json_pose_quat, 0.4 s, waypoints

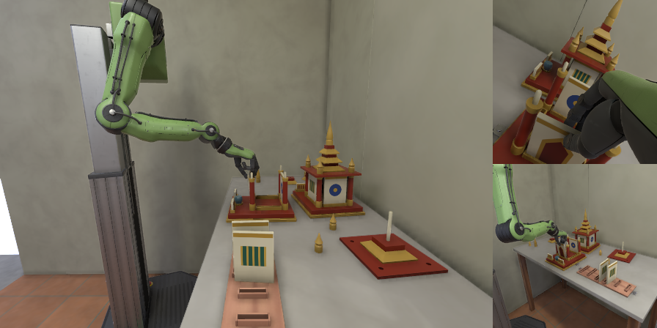R 395 -239 150, 23 11 -97, 94 -29 19, 4, tips 15 37 124, 23 56 126, 6 55 125, -10 40 60. Base. Camera 137 -1032 354, 30 94 -19, 95 -31 -3
{"arm": {"position": [0.395, -0.239, 0.150], "rotation": [0.025, 0.793, 0.596, 0.123], "gripper": 0.004, "thumb": [0.015, 0.037, 0.124], "index": [0.023, 0.056, 0.126], "middle": [0.006, 0.055, 0.125], "ring": [-0.010, 0.040, 0.060]}, "base": [0.000, 0.000, 0.000]}

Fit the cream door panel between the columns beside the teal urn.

{"arm": {"position": [0.402, -0.248, 0.145], "rotation": [0.026, 0.795, 0.598, 0.104], "gripper": 0.000, "thumb": [0.016, 0.045, 0.122], "index": [0.023, 0.051, 0.123], "middle": [0.006, 0.052, 0.123]}}
